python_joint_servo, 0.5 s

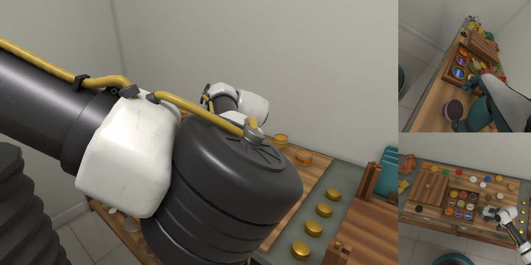R joints -9 63 103 86 -58 -43, 388 -412 85, 0 1 -100, 68 74 0, 68, tips 15 5 124, 24 88 126, 7 88 125, -10 41 66, -22 39 59. Torso joints 400. Base. Camera -118 -500 456, 87 20 -45, 21 -98 -3
arm.servo_j([-0.153, 1.097, 1.802, 1.502, -1.007, -0.757])
arm.gripper.move(0.068)
arm.move_thumb(0.015, 0.005, 0.124)
arm.move_index(0.024, 0.088, 0.126)
arm.move_middle(0.007, 0.088, 0.125)
arm.move_ring(-0.010, 0.041, 0.066)
arm.move_little(-0.022, 0.039, 0.059)
torso.move(0.400)
base.move(0.000, 0.000, 0.000)

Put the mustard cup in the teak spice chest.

arm.servo_j([-0.172, 1.123, 1.786, 1.551, -0.994, -0.809])
arm.move_thumb(0.015, 0.005, 0.125)
arm.move_ring(-0.010, 0.040, 0.066)
arm.move_little(-0.021, 0.039, 0.060)
